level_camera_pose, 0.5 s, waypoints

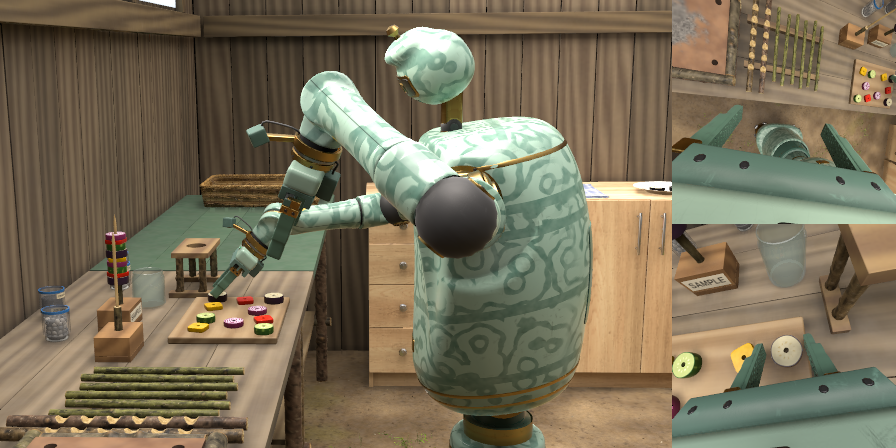R -281 541 1977, -68 73 -3, -4 0 100, 53. L -78 260 1256, -35 90 26, 16 -21 96, 110. Base. Camera 586, 0 19 98, 100 1 0
R430635744432573497496500600053 L481565564465590526516479596110 B500500500

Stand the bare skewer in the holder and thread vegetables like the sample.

R430638744432573497496500600049
